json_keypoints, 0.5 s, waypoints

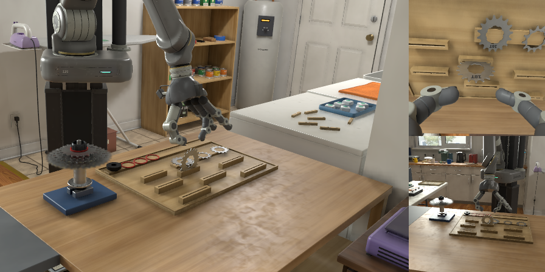R 519 305 111, 22 17 -96, -54 84 2, 54, tips 0 -38 161, 30 125 157, 0 39 167, -30 125 157. Base. Camera 1655 -3 529, -91 27 -32, 26 96 7
{"arm": {"points": [492.0, 284.4, 225.9, 538.7, 273.6, 109.9, 498.8, 335.9, 111.6], "thumb": [0.0, -38.3, 161.4], "index": [30.3, 124.6, 156.9], "middle": [0.0, 39.0, 166.9], "ring": [-30.3, 124.7, 157.0]}, "base": [0.0, 0.0, 0.000]}

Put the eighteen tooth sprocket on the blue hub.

{"arm": {"points": [486.6, 279.9, 168.3, 544.1, 254.4, 52.1, 484.4, 347.5, 54.8], "thumb": [0.0, -58.4, 175.7], "index": [30.3, 125.3, 157.2], "middle": [0.0, 56.8, 177.9]}, "base": [-0.1, 0.0, 0.000]}
